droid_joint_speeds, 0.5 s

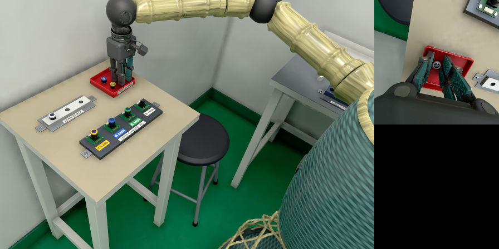R joints 99 21 84 83 98 88 -121, 826 28 832, 0 0 -100, -4 100 0, 24. Torso joints 452. Base. Camera 230 625 1480, 33 -63 -71, -80 -59 15

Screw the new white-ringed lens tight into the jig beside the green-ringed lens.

[0.04, -0.07, 0.02, -0.06, 0.04, 0.04, 0.01, 0.72, 0.000, 0.000, 0.000, 0.000]
